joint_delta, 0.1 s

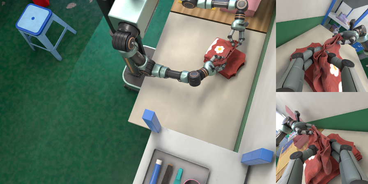R joints 10 -2 97 61 -68 58, 582 -34 156, 49 83 -29, 67 -56 -49, 2, tips 0 -10 144, 12 8 145, -12 10 146. L joints 33 8 68 74 -88 39, 619 85 156, 15 -92 -37, -85 -31 43, 3, tips 0 11 144, 12 -9 145, -12 -10 146. Torso joints 700. Base. Camera 587 -748 1695, -26 21 -94, 91 38 -16

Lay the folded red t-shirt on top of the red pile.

R509496490472501541498t500521488i500483492m500483492 L506492492470510530497t500479488i500516492m500518492 B500500500
